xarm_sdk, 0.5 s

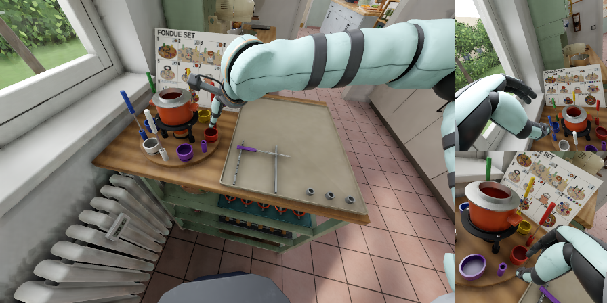R 536 -10 162, -2 36 -93, 99 -13 -8, 12, tips 13 22 105, 13 57 105, 5 37 62. L 396 226 486, 36 -42 -83, -92 -33 -23, 45, tips 12 -10 104, 20 -67 105, 6 -68 105. Base. Head -6 36. Camera 198 -9 425, 64 -9 -76, -11 -99 3
right.set_servo_cartesian([536.5, -10.2, 161.8, -175.3, -20.8, 80.8])
right.set_gripper_position(131)
right.move_thumb(12.7, 22.0, 104.6)
right.move_index(13.2, 56.9, 105.4)
right.move_middle(5.5, 37.0, 61.7)
left.set_servo_cartesian([396.0, 225.8, 485.8, -164.6, -30.0, -78.2])
left.set_gripper_position(470)
left.move_thumb(12.1, -10.4, 104.4)
left.move_index(19.9, -67.5, 105.4)
left.move_middle(5.6, -67.7, 105.2)
base.move(0.0, 0.0, 0.0)
head.move(-6.4, 36.3)

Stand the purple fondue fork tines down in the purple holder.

right.set_servo_cartesian([541.3, -78.0, 118.6, -177.0, 0.8, 76.0])
right.set_gripper_position(135)
right.move_thumb(12.8, 22.6, 104.6)
right.move_index(13.1, 56.9, 105.3)
right.move_middle(5.5, 37.1, 61.9)
left.set_servo_cartesian([396.0, 226.0, 485.8, -164.7, -30.0, -78.2])
left.set_gripper_position(474)
left.move_thumb(12.2, -10.5, 104.5)
left.move_index(19.6, -67.5, 105.4)
base.move(-0.1, 0.0, 0.0)
